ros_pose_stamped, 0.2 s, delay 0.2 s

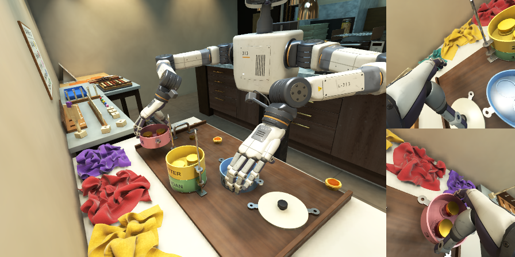R 648 -141 119, 0 0 -100, 92 -38 0, 96, tips 16 -22 118, 22 116 119, 4 115 121, -13 111 119, -28 104 103. L 646 325 137, 0 1 -100, -99 16 0, 96, tips 15 30 113, 21 -123 113, 4 -124 114, -12 -124 110, -29 -118 91. Base. Camera 1019 556 488, -58 -69 -43, -73 68 -10
right_pose: {position: {x: 0.6478, y: -0.1414, z: 0.1194}, orientation: {x: 0.832, y: 0.555, z: -0.001, w: 0.001}}
right_gripper: {position: 0.0960}
right_thumb: {thumb_x: 0.0159, thumb_y: -0.0224, thumb_z: 0.1178}
right_index: {index_x: 0.0215, index_y: 0.1156, index_z: 0.1193}
right_middle: {middle_x: 0.0039, middle_y: 0.1146, middle_z: 0.1214}
right_ring: {ring_x: -0.0129, ring_y: 0.1113, ring_z: 0.1194}
right_little: {little_x: -0.0277, little_y: 0.1037, little_z: 0.1026}
left_pose: {position: {x: 0.6463, y: 0.3254, z: 0.1367}, orientation: {x: -0.649, y: 0.761, z: 0.002, w: 0.005}}
left_gripper: {position: 0.0960}
left_thumb: {thumb_x: 0.0152, thumb_y: 0.0301, thumb_z: 0.1128}
left_index: {index_x: 0.0211, index_y: -0.1228, index_z: 0.1129}
left_middle: {middle_x: 0.0044, middle_y: -0.1241, middle_z: 0.1138}
left_ring: {ring_x: -0.0121, ring_y: -0.1242, ring_z: 0.1105}
left_little: {little_x: -0.0286, little_y: -0.1184, little_z: 0.0910}
base: {forward: 0.0000, left: 0.0000, turn_left: 0.000}

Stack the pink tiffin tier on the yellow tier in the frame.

right_pose: {position: {x: 0.6512, y: -0.1231, z: 0.2278}, orientation: {x: 0.832, y: 0.555, z: -0.002, w: 0.001}}
right_thumb: {thumb_x: 0.0131, thumb_y: -0.0084, thumb_z: 0.1218}
right_index: {index_x: 0.0204, index_y: 0.1009, index_z: 0.1249}
right_middle: {middle_x: 0.0041, middle_y: 0.1060, middle_z: 0.1234}
right_ring: {ring_x: -0.0118, ring_y: 0.1074, ring_z: 0.1207}
right_little: {little_x: -0.0277, little_y: 0.1037, little_z: 0.1027}
left_pose: {position: {x: 0.6460, y: 0.3256, z: 0.1365}, orientation: {x: -0.649, y: 0.761, z: 0.002, w: 0.005}}
left_thumb: {thumb_x: 0.0152, thumb_y: 0.0302, thumb_z: 0.1127}
left_index: {index_x: 0.0210, index_y: -0.1230, index_z: 0.1126}
left_middle: {middle_x: 0.0044, middle_y: -0.1239, middle_z: 0.1139}
left_ring: {ring_x: -0.0123, ring_y: -0.1244, ring_z: 0.1102}
left_little: {little_x: -0.0287, little_y: -0.1192, little_z: 0.0900}
